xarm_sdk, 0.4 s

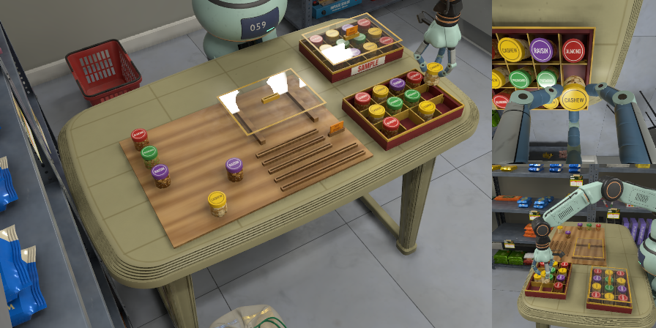R 583 279 129, 0 0 -100, 50 87 0, 39, tips 0 -27 146, 24 14 146, -24 14 146. Base. Camera 1420 -711 1048, -62 28 -73, 47 88 -6
arm.set_servo_cartesian([583.1, 279.0, 129.1, -179.8, -0.1, 150.0])
arm.set_gripper_position(234)
arm.move_thumb(0.0, -27.1, 145.7)
arm.move_index(24.1, 14.0, 146.1)
arm.move_middle(-24.2, 13.8, 145.8)
base.move(0.0, 0.0, 0.0)

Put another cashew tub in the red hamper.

arm.set_servo_cartesian([582.5, 278.2, 112.1, -179.8, -0.1, 150.1])
arm.set_gripper_position(145)
arm.move_thumb(0.0, -10.4, 138.7)
arm.move_index(1.2, 1.7, 135.1)
arm.move_middle(-2.4, 1.8, 134.8)
